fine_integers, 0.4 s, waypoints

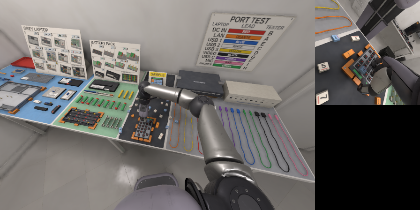R 473 7 35, 15 -6 -99, -93 33 -16, 14, tips 14 21 91, 14 58 92, 5 37 61, -8 34 54. Base. Head -8 52. Camera 126 -11 602, 61 -9 -79, -14 -99 0
47292,693,3470,-17628,24875,-1983,1408,1417,2053,9084,1427,5762,9195,504,3681,6107,-824,3356,5431,0,0,0,-1398,9088

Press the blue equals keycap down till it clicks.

47744,167,3327,-17629,24874,-1967,1442,1426,2063,9084,1429,5771,9191,503,3680,6230,-825,3364,5499,-9,-2,1,-1394,9083
